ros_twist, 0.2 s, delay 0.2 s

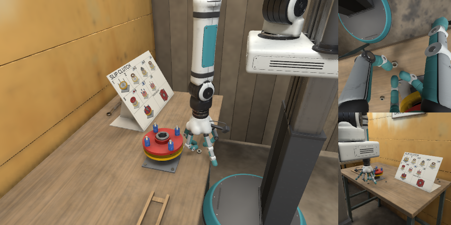R 299 275 30, 0 0 -100, 93 36 0, 23, tips 0 -21 130, 109 -35 133, 11 15 131, -11 15 131, -108 -35 133. Base. Camera 189 940 591, 28 -81 -51, -95 -30 -4

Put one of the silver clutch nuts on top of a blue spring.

twist: {linear: {x: -0.002, y: -0.002, z: -0.026}, angular: {x: 0.00, y: 0.00, z: 0.00}}
gripper: {position: 0.026}
thumb: {thumb_x: 0.000, thumb_y: 0.000, thumb_z: 0.000}
index: {index_x: 0.000, index_y: 0.000, index_z: 0.000}
middle: {middle_x: 0.000, middle_y: 0.000, middle_z: 0.000}
ring: {ring_x: 0.000, ring_y: 0.000, ring_z: 0.000}
little: {little_x: 0.005, little_y: -0.001, little_z: 0.004}
cmd_vel: {linear: {x: 0.000, y: 0.000}, angular: {z: 0.00}}
